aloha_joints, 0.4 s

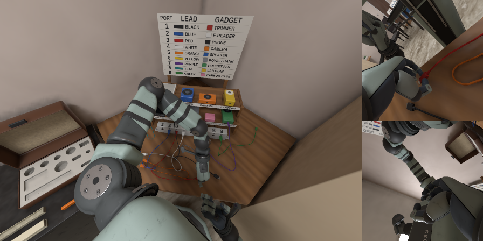R joints -6 29 130 112 23 -64 29, 230 7 1012, 12 1 99, -20 98 1, 14, tips 15 21 91, 14 58 92, 6 36 62, -9 34 55. L joints 101 35 50 117 36 -25 -144, 305 103 828, -1 1 -100, 70 71 0, 1, tips 15 -32 90, 15 -53 91, 6 -37 53, -8 -36 47. Torso joints 734. Base. Head 40 49. Camera 112 50 1463, 50 42 -76, 64 -77 0
[1.771, 0.609, 0.877, 2.040, 0.620, -0.442, -2.508, 0.02, 0.015, -0.032, 0.090, 0.015, -0.053, 0.091, 0.006, -0.037, 0.053, -0.008, -0.036, 0.047, -0.101, 0.499, 2.264, 1.947, 0.397, -1.115, 0.509, 0.17, 0.015, 0.021, 0.091, 0.014, 0.058, 0.092, 0.006, 0.036, 0.062, -0.009, 0.034, 0.055, 0.734, 0.000, 0.000, 0.000, 0.699, 0.862]

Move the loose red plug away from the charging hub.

[1.662, 0.706, 0.905, 2.122, 0.558, -0.227, -2.354, 0.00, 0.016, -0.041, 0.084, 0.016, -0.044, 0.087, 0.006, -0.037, 0.053, -0.008, -0.036, 0.047, -0.099, 0.498, 2.262, 1.940, 0.397, -1.121, 0.506, 0.17, 0.015, 0.020, 0.091, 0.014, 0.057, 0.092, 0.006, 0.037, 0.062, -0.009, 0.034, 0.054, 0.735, 0.000, 0.000, 0.000, 0.697, 0.862]
